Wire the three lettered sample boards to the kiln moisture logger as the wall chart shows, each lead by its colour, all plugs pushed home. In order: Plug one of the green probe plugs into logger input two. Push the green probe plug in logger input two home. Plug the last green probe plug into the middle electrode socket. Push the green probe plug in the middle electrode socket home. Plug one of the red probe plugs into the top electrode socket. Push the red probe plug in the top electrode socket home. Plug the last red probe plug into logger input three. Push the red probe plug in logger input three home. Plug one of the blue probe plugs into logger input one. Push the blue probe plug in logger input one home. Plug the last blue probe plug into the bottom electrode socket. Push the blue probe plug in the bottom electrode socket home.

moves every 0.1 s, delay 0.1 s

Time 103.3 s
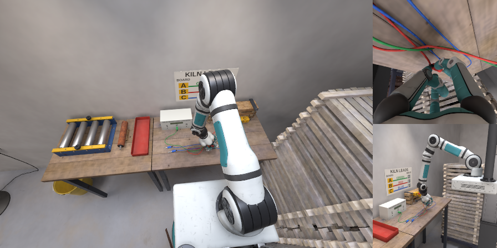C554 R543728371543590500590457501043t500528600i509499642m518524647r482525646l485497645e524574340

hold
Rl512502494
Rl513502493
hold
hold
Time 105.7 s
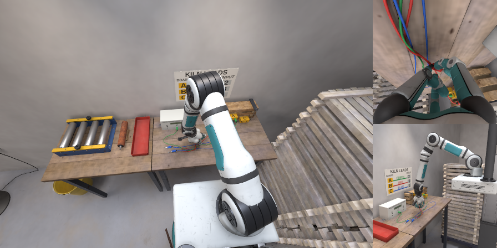C554 R519728383529592525560462570043t500528600i509498642m518524647r482525646l485497645e514574337

R485499508499482500500
R485499508499482500500
R484499508499481500500
R483500509500481500500
R483501510500482500500
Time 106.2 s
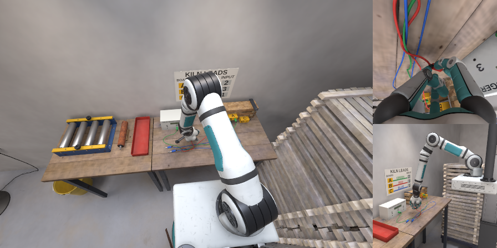C554 R510728388520593532532463587043t500528600i509498642m518524647r482525646l485497645e512574336

R482502511500482499500
R482505512500482499500
R482508513500483500500
R486510513501488500500
R490511510501494500500
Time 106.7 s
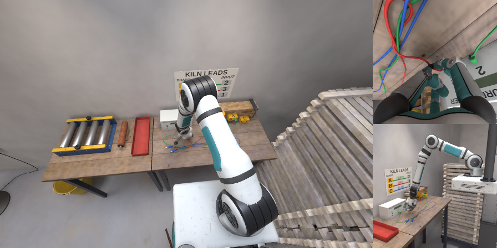C554 R499731396510593536501463593043t500528600i509498642m518524647r482525646l485497645e510578337

R495506506
hold
hold
hold
hold
hold
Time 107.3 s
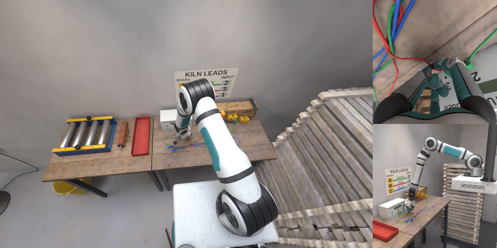C554 R497734398509592537499463593043t500528600i509498642m518524647r482525646l485497645e509582338

hold
R502497490502499500500
R503495482503498500500
R503496480504497502500
R504500481504498503500
R503506486503499505500
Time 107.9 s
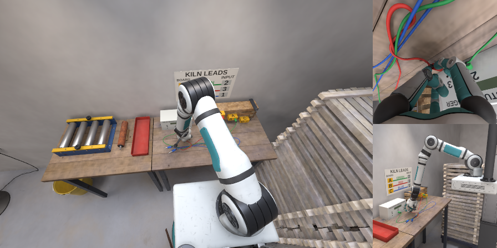C554 R498732392507591541496459591043t500528600i509498642m518524647r482525646l485497645e508579337

R502512492502499507500
R502511496
R501505498500500503500
hold
hold
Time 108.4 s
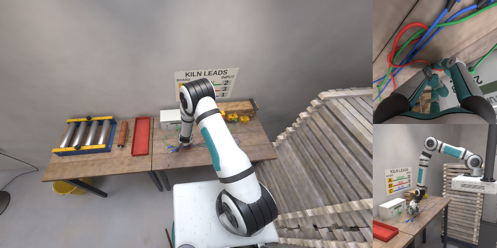C554 R498737388500590544499456590043t500528600i509498642m518524647r482525646l485498645e509582338

R501499499i494500497m499499500r501498500l510501495
Ri506498500m498497500r502497500l494498500
hold
Ri506498500l493498500
Ri507497501l497498501
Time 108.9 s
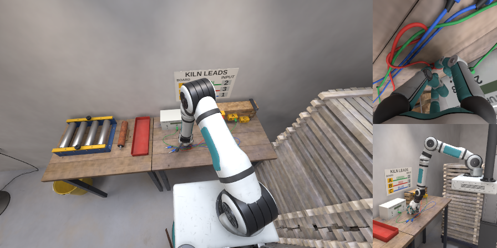C554 R498737388499590544499456590040t500528600i512497641m516522647r484523646l482496645e509582339

Ri506498503l501499501
Ri502499503l503499501
Ri498500502l504500501
Ri498500502
Ri499500502
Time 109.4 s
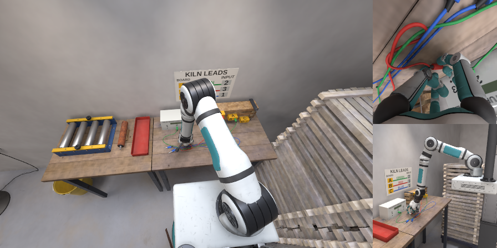C554 R498737388499590544499456590039t500528600i518494645m516522647r484522646l481494646e509582339

Rl501500500
hold
hold
R501491499
R501482499
R501475500
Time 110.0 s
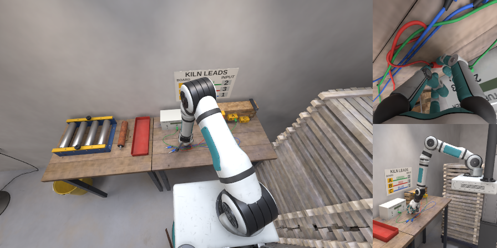C554 R498734388499590544499456590038t500528600i517494647m516522647r484522646l483495646e509580338

R501473499500500499500
R501476500
R501482499500500500500
R501490499
hold
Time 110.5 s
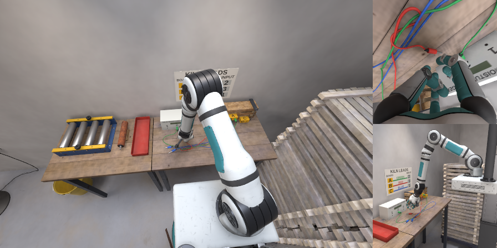C554 R498723389500590544499456590039t500528600i517494647m516522647r484522646l483495646e511570333

hold
R501499500
hold
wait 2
R502505500500493500500
R503510501501486499500
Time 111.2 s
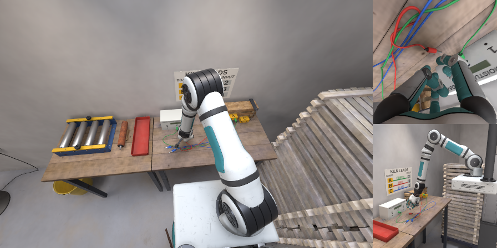C554 R498723389500590544499456590039t500528600i517494647m516522647r484522646l483495646e512569333

R504512501501483499500
R503510501500482500500
R503510501500482501500
R502511501500483501500
R502514500499485501500
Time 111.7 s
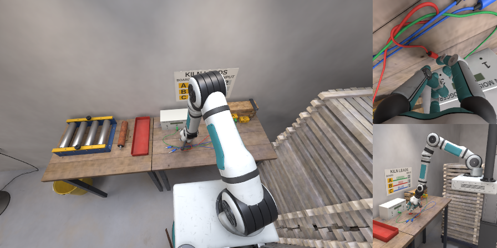C554 R499729390487590542471456585039t500528600i517494647m516521647r484522646l483495646e516574338

R502516499499488501500
R502515500500493501500
R501512500
R501507499
hold
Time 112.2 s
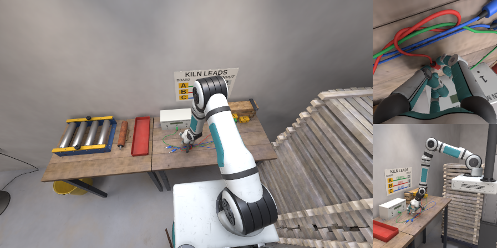C554 R499737390479590539457456579038t500528600i517494647m516521647r484522646l483495646e519582342

R501501499i502499501l499498501
Ri502497501l499497501
Ri503496502l498495502
Ri504495502l498494502
Ri504495503l497494503
Ri505495503l496494503
Ri494503500l506503500
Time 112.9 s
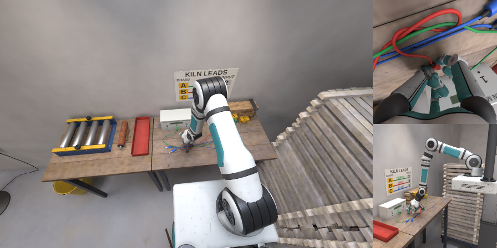C554 R499737391479590539457456579039t500528600i517494646m516521647r484522646l484494646e519582343

Ri487505492l513505492
hold
Ri491501494l509501494
Ri491499495l509499495
Ri491499496
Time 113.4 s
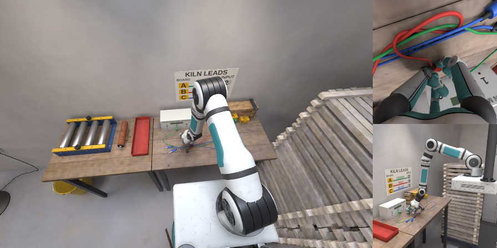C554 R499738390479590539457456579038t500528600i513497644m516521647r484522646l487498644e519583343

hold
hold
hold
hold
hold
R501495499
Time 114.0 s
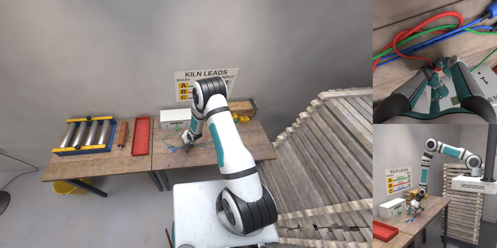C554 R499738390479590539457456579038t500528600i513496645m516521647r484522646l487497645e519582343

R501490499
R502484500
R502481502
R503481503
R504483503
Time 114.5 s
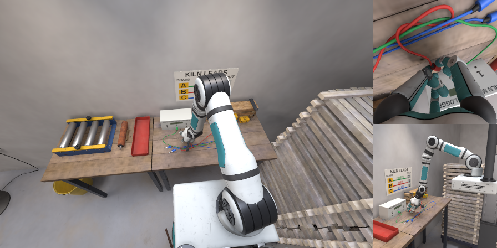C554 R499731391479590539457456579039t500528600i513496645m516521647r484522646l487497645e520577341

R503489502
hold
hold
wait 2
Ri487504492m502503500r498503500l513504492
hold
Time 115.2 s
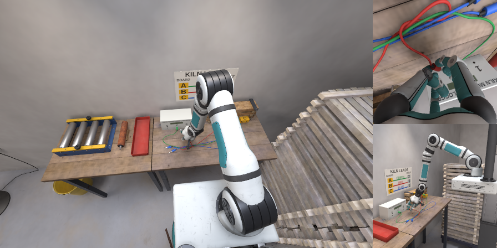C554 R500728391479590539457456579039t500528600i513496645m516522647r484522646l487497645e521574339

hold
Ri487501492l513501492
Rl513500492
hold
hold
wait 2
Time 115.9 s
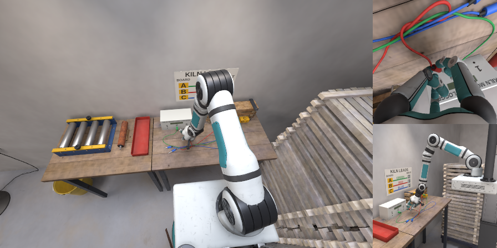C554 R500728391479590539457456579043t500528600i513498644m518524647r482525646l487499644e521574339

R498500504501507501500
R496501508503513501500
R495502508503516501500
R497504507503517501500
R498506506502517500500
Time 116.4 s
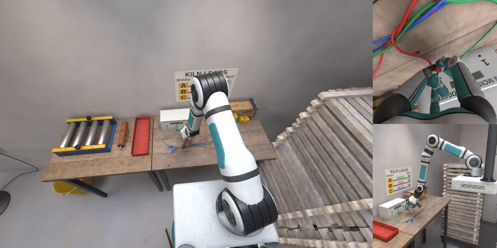C554 R498729395486588545474453584043t500528600i513498644m518524647r482525646l487499644e518575339

R499508505502516500500
R500510505501511500500
R500512504501505500500
R501507503
hold
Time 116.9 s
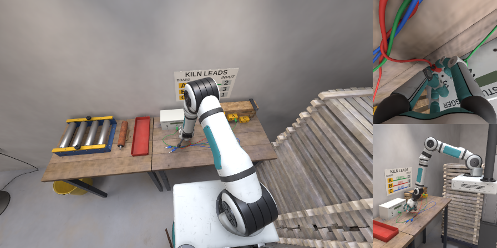C554 R498735398495587549491451587043t500528600i513498644m518524647r482525646l487499644e512582340

hold
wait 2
Rm495494500r504494500
hold
Rr504494500
hold
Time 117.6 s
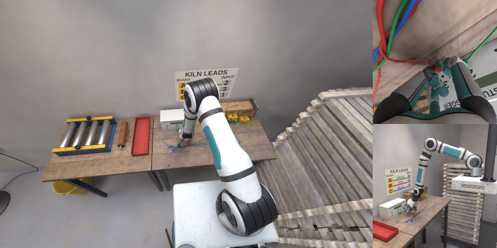C554 R498734398495587549491451586037t500528600i513498644m515521647r485521647l487499644e512582340

hold
hold
hold
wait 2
R504498502500501500500
R507497505
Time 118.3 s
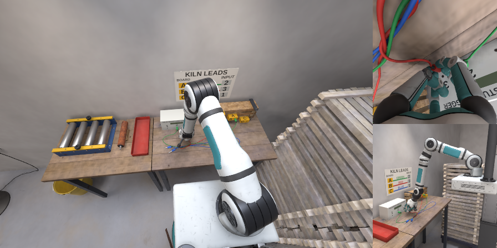C554 R498734398495587549491451586033t500528600i513498644m513519647r487518647l487499644e512582340

R509497506500501500500
R508497506500501500500
R505498508
R502498510500501501500
R500498510
